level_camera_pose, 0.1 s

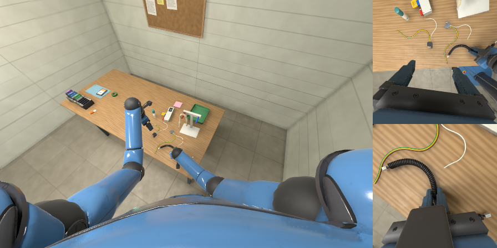R -84 946 378, -13 91 38, 95 0 32, 13. L -265 668 471, 0 98 18, 71 13 -70, 94. Camera 1746, 0 82 57, 100 0 0
R479736345487591538595500532013 L434667368500598518571513430094

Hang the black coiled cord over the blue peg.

R479734345487591538595500532000
